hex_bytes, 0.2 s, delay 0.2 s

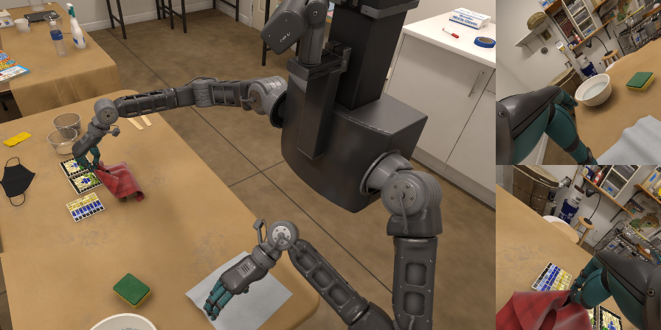R -530 882 966, 1 100 0, -83 1 -56, 0, tips 16 37 124, 22 48 125, 3 45 124, -13 46 122. L -21 857 464, -21 97 -15, 78 26 57, 96, tips 15 12 123, 21 -106 124, 4 -106 125, -13 -107 122. Base. Camera 1019, 2 66 75, 100 -4 0

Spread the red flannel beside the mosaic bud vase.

7FF88895B8147EB80DFFF800800800800800800800800800800800800800800800800800800000800800800800800800800800800800800800800800800
